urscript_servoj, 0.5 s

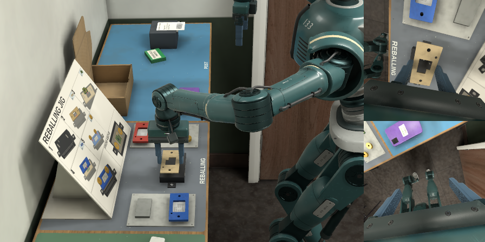R joints 107 40 -82 123 -69 98 -95, 332 -119 1105, 0 0 -100, 0 -100 0, 110. L joints 100 59 -115 96 -86 74 -44, 468 335 918, 0 0 -100, 98 17 0, 51. Torso joints 413. Base. Camera 105 1566 1929, 21 -80 -57, -97 -23 -4
servoj([1.8650, 0.6931, -1.4361, 2.1401, -1.2028, 1.7138, -1.6509]) # right
rq_move(0) # right
servoj([1.7519, 1.0326, -2.0082, 1.6831, -1.5076, 1.2852, -0.7757]) # left
rq_move(137) # left
set_torso([0.413])
set_base([0.000, 0.000, 0.0000])

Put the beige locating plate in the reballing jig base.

servoj([1.7312, 1.0174, -2.0096, 1.6971, -1.5182, 1.2635, -0.7451]) # left
rq_move(163) # left
set_base([0.000, 0.000, 0.0002])
